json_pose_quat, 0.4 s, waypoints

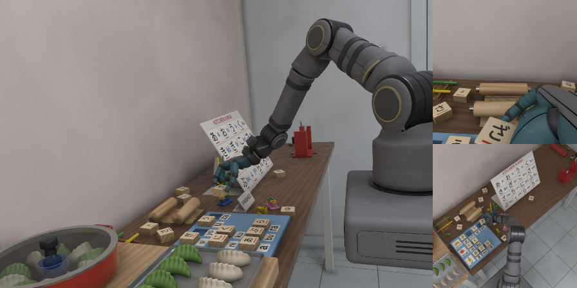R 523 -169 101, 23 64 -73, 94 -33 0, 21, tips 13 15 104, 12 60 106, 5 37 53. Base. Camera 153 733 404, 37 -91 -18, -93 -36 -10
{"arm": {"position": [0.523, -0.169, 0.101], "rotation": [0.212, -0.759, -0.538, -0.299], "gripper": 0.021, "thumb": [0.013, 0.015, 0.104], "index": [0.012, 0.060, 0.106], "middle": [0.005, 0.037, 0.053]}, "base": [0.000, 0.000, 0.000]}

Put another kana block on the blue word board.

{"arm": {"position": [0.545, -0.157, 0.074], "rotation": [0.248, -0.678, -0.640, -0.264], "gripper": 0.007, "thumb": [0.014, 0.027, 0.102], "index": [0.014, 0.048, 0.103]}, "base": [0.000, -0.001, 0.000]}
